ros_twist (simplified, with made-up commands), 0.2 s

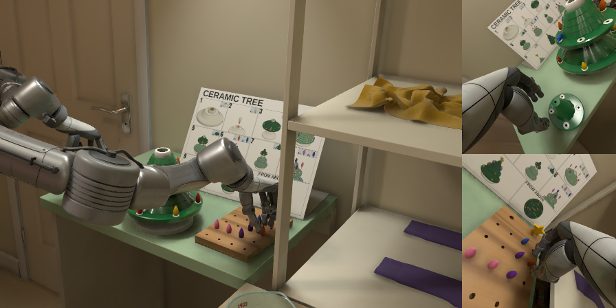R 789 -369 51, 14 -18 -97, 96 26 9, 19, tips 16 33 134, 26 68 135, 7 68 135, -11 43 71. L 515 46 109, 1 0 -100, -100 0 -1, 44, tips 14 -21 134, 25 -81 135, 7 -81 135, -11 -44 71. Base. Camera 86 -1229 655, 54 76 -36, 82 -57 2

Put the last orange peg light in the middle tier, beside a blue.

right_twist: {linear: {x: 0.001, y: 0.003, z: -0.052}, angular: {x: 0.00, y: 0.00, z: 0.00}}
right_gripper: {position: 0.020}
right_thumb: {thumb_x: 0.000, thumb_y: 0.000, thumb_z: 0.000}
right_index: {index_x: 0.000, index_y: 0.000, index_z: 0.000}
right_middle: {middle_x: 0.000, middle_y: 0.000, middle_z: 0.000}
right_ring: {ring_x: 0.000, ring_y: 0.000, ring_z: 0.000}
left_twist: {linear: {x: 0.000, y: 0.000, z: 0.000}, angular: {x: 0.00, y: 0.00, z: 0.00}}
left_gripper: {position: 0.044}
left_thumb: {thumb_x: 0.000, thumb_y: 0.000, thumb_z: 0.000}
left_index: {index_x: 0.000, index_y: 0.000, index_z: 0.000}
left_middle: {middle_x: 0.000, middle_y: 0.000, middle_z: 0.000}
left_ring: {ring_x: 0.000, ring_y: 0.000, ring_z: 0.000}
cmd_vel: {linear: {x: 0.000, y: 0.000}, angular: {z: 0.00}}
